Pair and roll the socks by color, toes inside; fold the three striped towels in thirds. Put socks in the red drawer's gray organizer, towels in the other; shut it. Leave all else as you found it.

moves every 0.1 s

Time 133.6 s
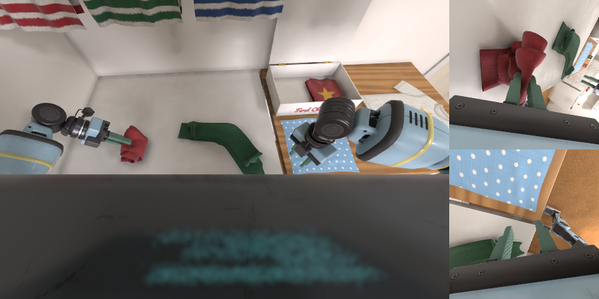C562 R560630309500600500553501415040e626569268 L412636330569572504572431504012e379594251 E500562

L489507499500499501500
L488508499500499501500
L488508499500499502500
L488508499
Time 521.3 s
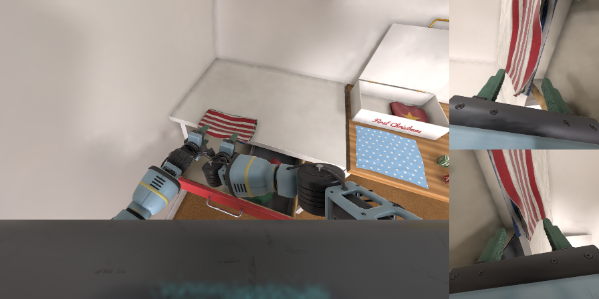C555 R510647363535534587513406531066e554592287 L480646375535534587487594468066e428616259 E500555

L500500500
hold
R500500500
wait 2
R500500501
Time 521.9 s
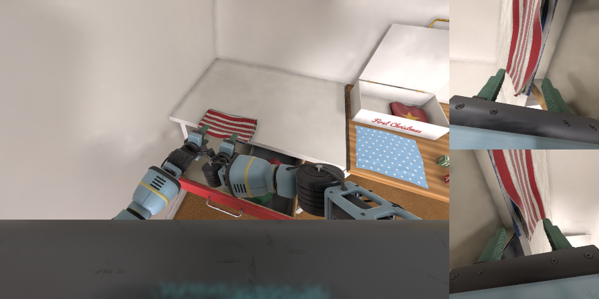C555 R510647363535534587513406531066e554592287 L480646375535534587487594469066e428616259 E500555

hold
hold
L500500501
hold
R501501502 L501501503
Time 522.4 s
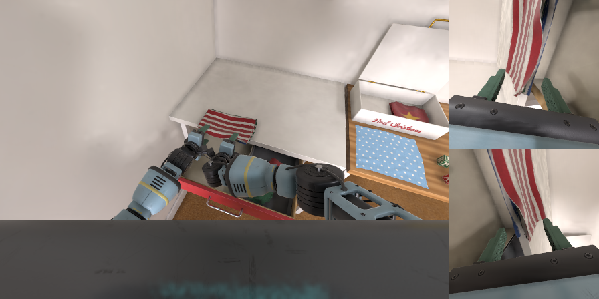C555 R510647363535534587513406531066e553592287 L480646376535534587487594469066e428616259 E500555

R503502507 L503503506
R504504511 L504504509
R505504512 L505504510
R504505511 L505504511
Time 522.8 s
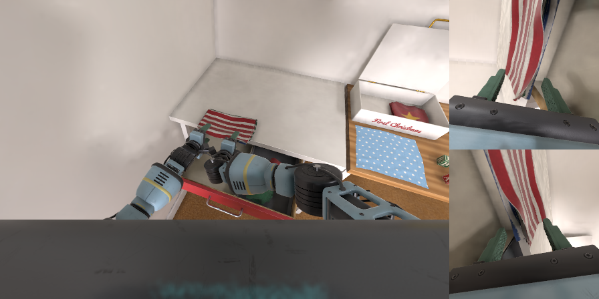C555 R512648367536534587512406531066e552592287 L482647379535534587487594469066e431614262 E500555

R504504511 L504504511
R505505512 L504505511
R506505513 L505505512
R505505514 L506505514
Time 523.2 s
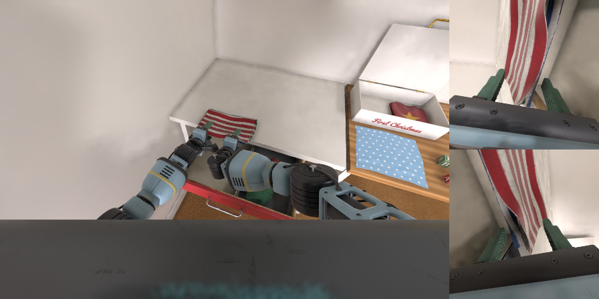C555 R514650372536534587512406531066e549592287 L483649384535534587487594469066e435611268 E500555

R505505514 L506505514
R504502511 L505501511
R502495505 L502495505
R500488501 L500489501
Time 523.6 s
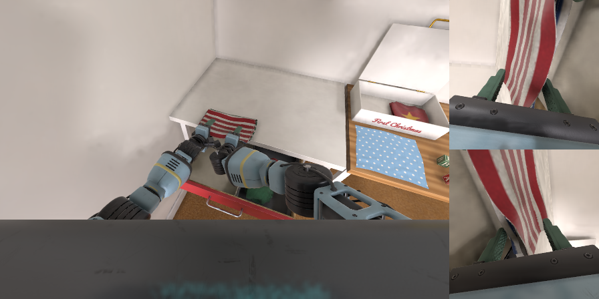C555 R516651377535534587512406531066e547591287 L486649389535534587487594469066e438608273 E500555

R501487500e512492508 L499487500
R500490500 L500490500
R500495500
L500499500
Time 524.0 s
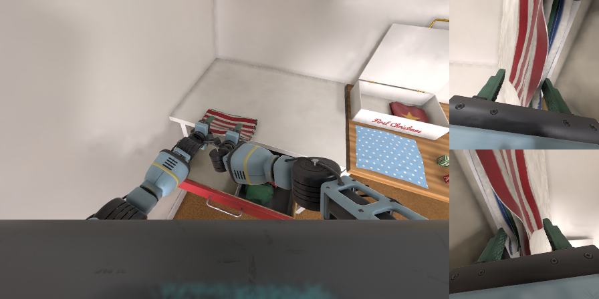C555 R516647377535534587512406531066e550589289 L485646388535534587487594468066e436608272 E500555

hold
hold
R500502500500500500496 L499502499500500500460
R500504499 L499504499500500500460
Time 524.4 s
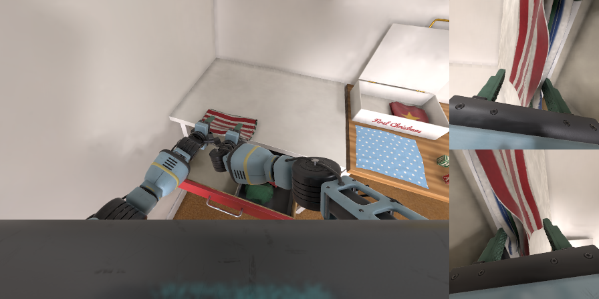C555 R516647377535534587512406531066e550589289 L486645388535534587487594469066e436608272 E500555

R499505498500500500496 L499505499500500500460
R499504498500500500496 L500504499500500500460
R499504498 L500504498500500500466
R500504499500500500496 L499504498
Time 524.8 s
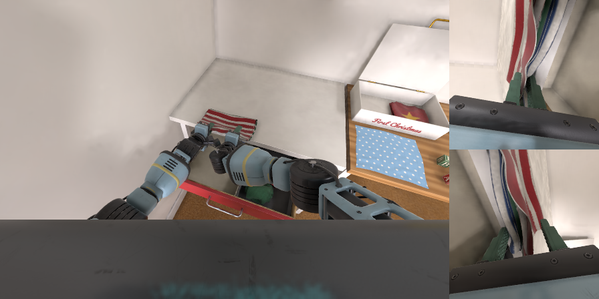C555 R516649376535534587512406531058e549590288 L485647388535534587487594469007e437609272 E500555

R500503499 L499503499
R500501500500500500496
hold
R500500500500500500496
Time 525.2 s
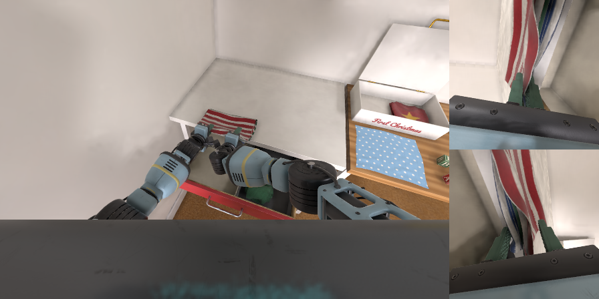C555 R515649376535534587513406531050e548590288 L485648388535534587487594469007e437609271 E500555

hold
R500500500500500500496
hold
R500500500500500500496
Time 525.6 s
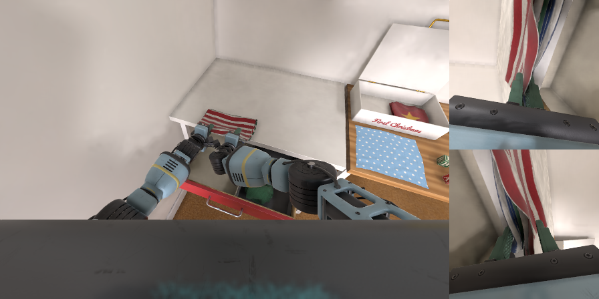C555 R515649376535534587513406531042e549590288 L485648388535534587487594469007e437609271 E500555

hold
R500500500500500500496
hold
R500500500500500500496
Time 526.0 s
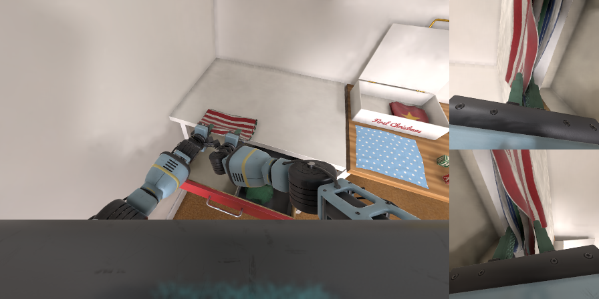C555 R515649376535534587513406531034e549590288 L485648388535534587487594469007e437609271 E500555

hold
R500500500500500500496
hold
R500500500500500500496
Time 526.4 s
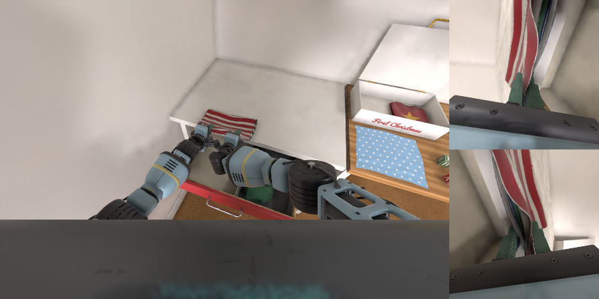C555 R515649376535534587513406531026e549590288 L485648388535534587487594469007e437609271 E500555

hold
R500500500500500500496
hold
R500500500500500500496
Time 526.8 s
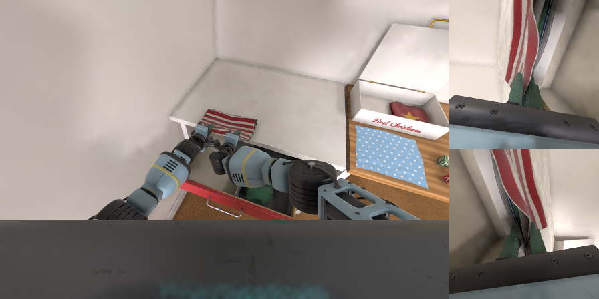C555 R515649376535534587513406531018e549590288 L485648388535534587487594469007e437609271 E500555

hold
R500500500500500500496
hold
R500500500500500500497
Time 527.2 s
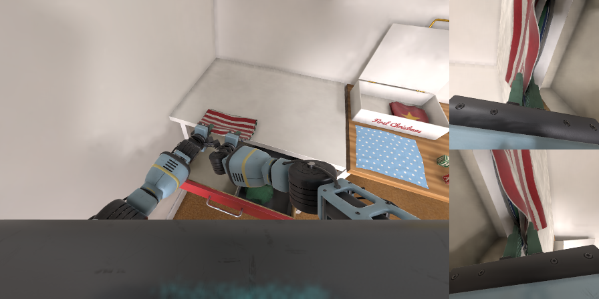C555 R515649376535534587513406531011e549590288 L485648388535534587487594469007e437609271 E500555

hold
hold
hold
R500500500500500500497
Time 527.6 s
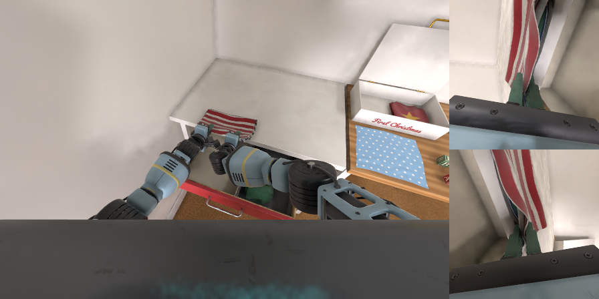C555 R515649376535534587513406532008e549590288 L485648388535534587487594469007e437609271 E500555

R500500500500500500506
R500500500500500500506
hold
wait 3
R498501496498500501500 L498501496498500501500
